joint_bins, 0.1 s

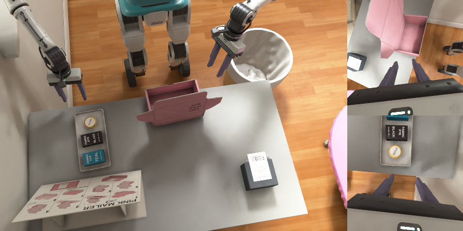R joints 68 79 -92 104 71 -57 37, 435 -441 830, 23 -2 -97, -11 -99 0, 76. L joints 67 48 -61 108 77 -84 -14, 502 161 990, 25 -28 -93, -92 -38 -14, 50. Torso joints 401. Base. Camera 1038 -151 2083, -32 9 -94, 21 98 2

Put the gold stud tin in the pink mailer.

128 129 128 129 128 128 128 152 128 129 128 130 128 128 129 100 128 144 128 133
